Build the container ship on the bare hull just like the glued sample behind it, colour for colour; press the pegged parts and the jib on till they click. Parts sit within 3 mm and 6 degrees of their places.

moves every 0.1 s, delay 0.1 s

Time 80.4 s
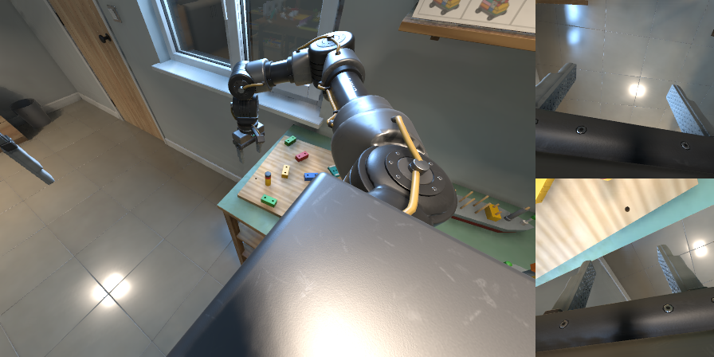C551 R484638393500600500428500431075e539547380 L400565292500600500438500421110e420475227 E448550

R507501507
R516504517
R530509531
R540511542
R548513550
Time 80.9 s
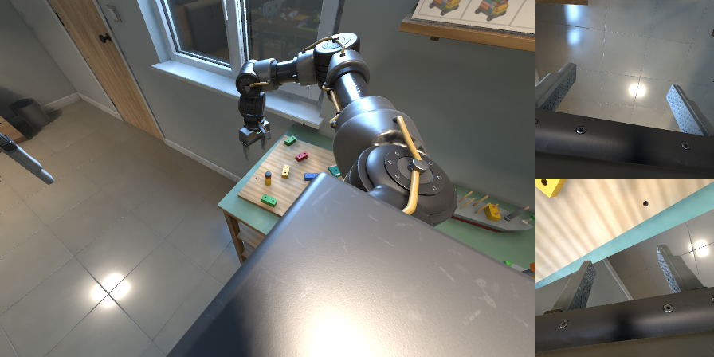C551 R491640401500600500428500431075e542548380 L400565292500600500438500421110e420475227 E448550

R551513554e515505499
R552514555e506505498
R551514555
R549513553
R547513550
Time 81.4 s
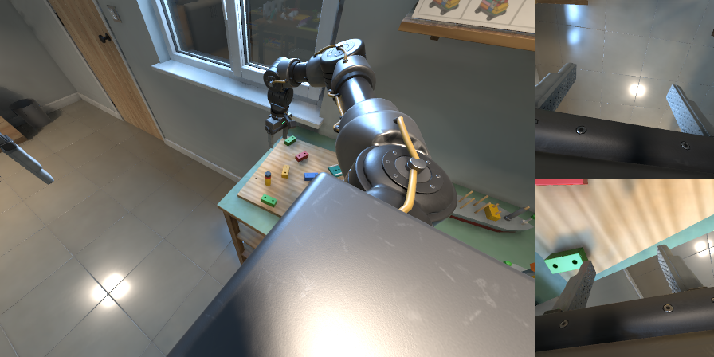C551 R514647425500600499428499431075e547551379 L400565292500600500438500421110e420475227 E448550

R537510540
R526507529
R512503516
hold
hold
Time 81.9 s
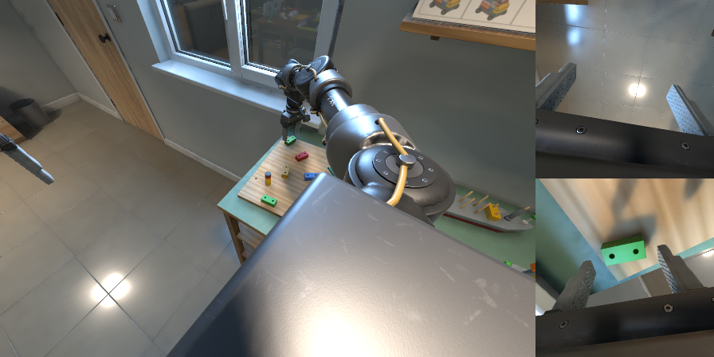C551 R528650440500600500428500431075e535561379 L400565292500600500438500421110e420475227 E448550

hold
R501500500
hold
R500502500
R500511500500501500500
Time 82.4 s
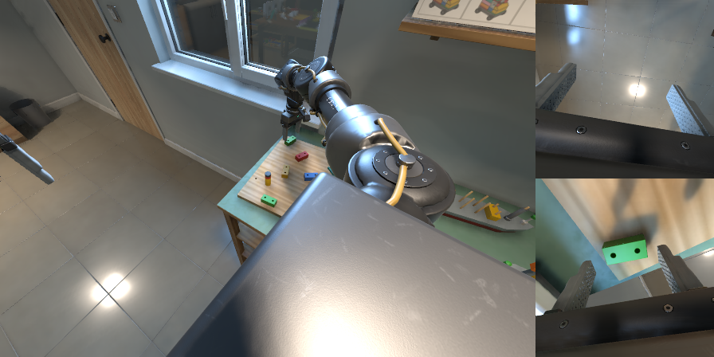C551 R528650440500600500428500431075e534561379 L400565292500600500438500421110e420475227 E448550

R500521500
R500524500
R500521501
R500512501
R500505500
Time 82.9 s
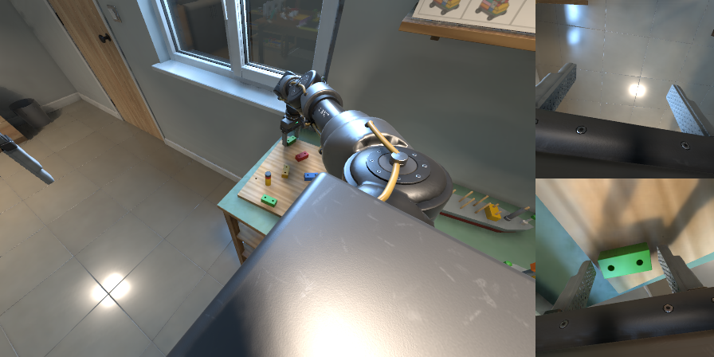C551 R528659440500600500427500432075e530569378 L400565292500600500438500421110e420475227 E448550

hold
hold
R500500500500500500474
R500500500
hold
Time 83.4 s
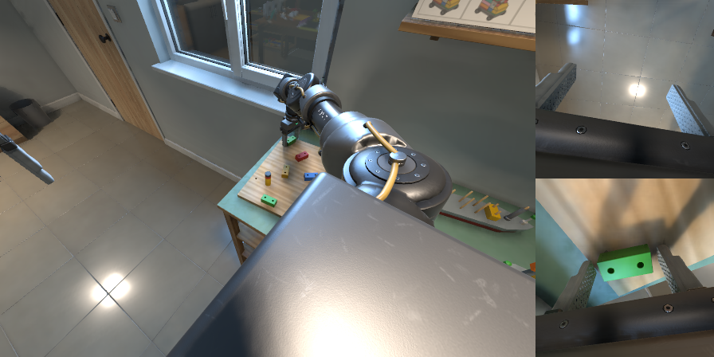C551 R528659440500600500427500431067e529570378 L400565292500600500438500421110e420475227 E448550

hold
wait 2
R500494500500500500493e505491502
R499483499500500500504e510481504
R496474495500501500500
R489471486
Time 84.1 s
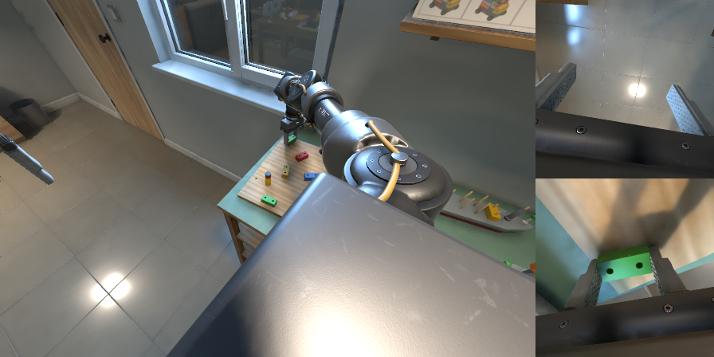C551 R528658440500600500427500431055e531567378 L400565292500600500438500421110e420475227 E448550

R478473474
R465478462
R456482453e530478499
R451485448
R448485445
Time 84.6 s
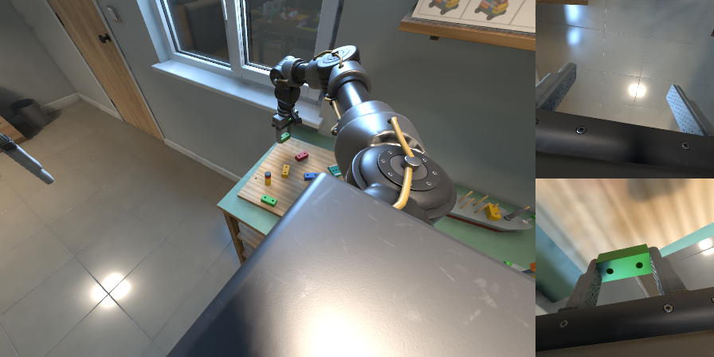C551 R517646428500600501427501432055e546554379 L399565292500600500438500421110e420475227 E448550

R447486444
R448486444e487492501
R451488447e479487502
R458490453e478487502
R468492464
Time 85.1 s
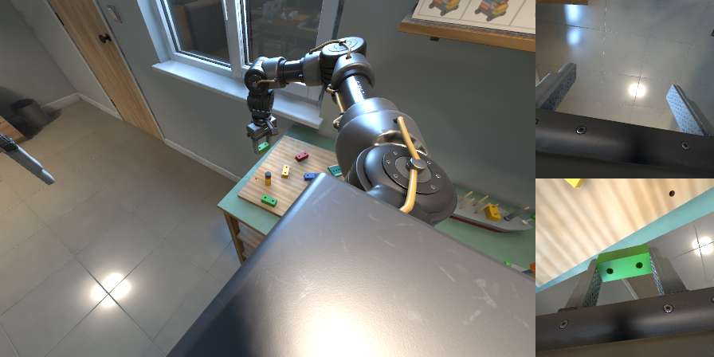C551 R493640403500600501427501432055e545549379 L400565292500600500438500421110e420475227 E448550

R479495476
R489498488
hold
hold
hold
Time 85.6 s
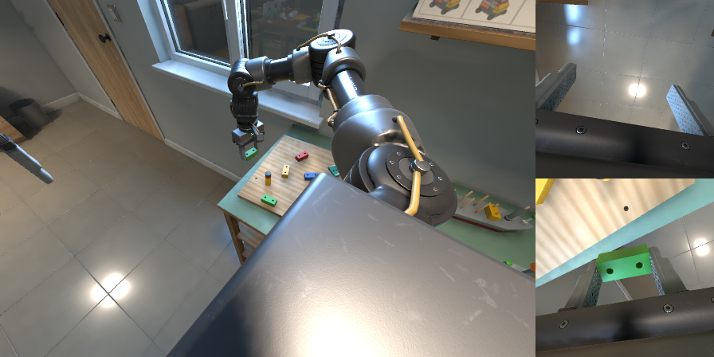C551 R484637393500600500427500432055e539547380 L400565292500600500438500421110e420475227 E448550

hold
B500500494
B500500482
R502500500 L501500501 B500500466
B500500452
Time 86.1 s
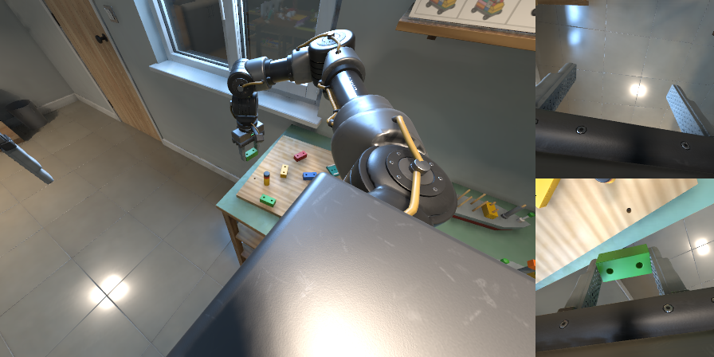C550 R484637393500600500427500432055e539547380 L400565292500600500438500421110e421475227 E448550

R504500501 B500500440
L503499501 B500500431
B500500424
R501499499 L501499500 B500500422
B500500421
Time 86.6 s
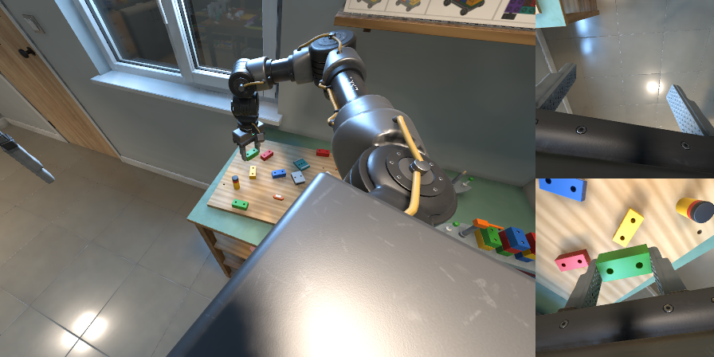C551 R484637393500600500427500432055e539547380 L400565292500600500438500421110e420475227 E448550

B500500425
B500500431
L500500499 B500500442
R498499499 B500500452
L498500497 B500500466
